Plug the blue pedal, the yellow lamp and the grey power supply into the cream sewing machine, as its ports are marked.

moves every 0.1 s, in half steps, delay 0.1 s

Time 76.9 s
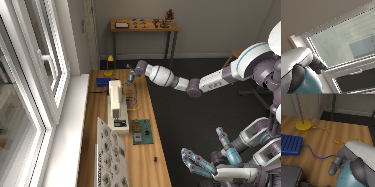C541 R488763593460589478502525597014t524534633i526582636m509554593e618736549 L561638351452493587585471545119t521514652i530370654m506370654e680727307

R547456508
R530474506
R514486504
hold
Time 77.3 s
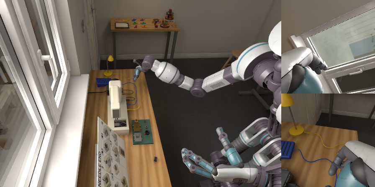C541 R498753594460589477501525597014t524534633i526582636m509554593e625738553 L561639351452493587585471545119t521514652i530370654m506370654e680727307

R500500500498500499500
hold
hold
hold
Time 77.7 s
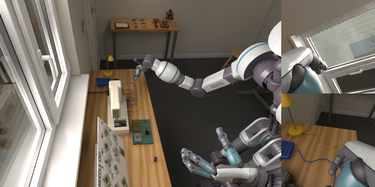C541 R499752595460589476502526596014t524534633i526582636m509554593e625738553 L561639351452494587585471545119t521514652i530370654m506370654e680727307

hold
hold
hold
hold
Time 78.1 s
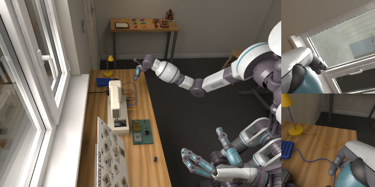C541 R499752595460589476502526596014t524534633i526582636m509554593e625738553 L561639351452494587585471545119t521514652i530370654m506370654e680727307

hold
hold
hold
hold
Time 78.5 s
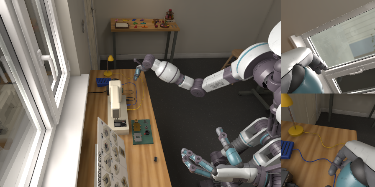C541 R499752595460589477502526596014t524534633i526582636m509554593e625738553 L561639351452494587585471545119t521514652i530370654m506370654e680727307

done
